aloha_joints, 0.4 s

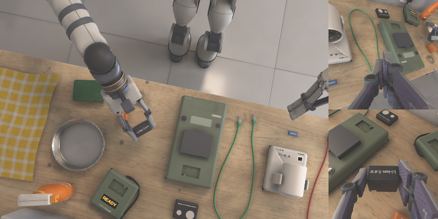R joints 133 41 69 89 111 44 2, 568 -109 105, 52 49 -69, 68 -73 -1, 46. L joints 170 -10 -47 107 81 -81 99, 455 265 177, 59 -54 -60, -32 -84 44, 0. Torso joints 418. Camera 632 -33 990, -14 -3 -99, -21 98 0
[2.960, -0.180, -0.823, 1.872, 1.418, -1.408, 1.724, 0.00, 2.325, 0.712, 1.212, 1.549, 1.931, 0.763, 0.032, 0.38, 0.418]

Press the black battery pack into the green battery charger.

[2.964, -0.180, -0.825, 1.871, 1.416, -1.411, 1.725, 0.00, 2.449, 0.474, 0.979, 1.496, 1.495, 0.729, 0.911, 0.30, 0.417]
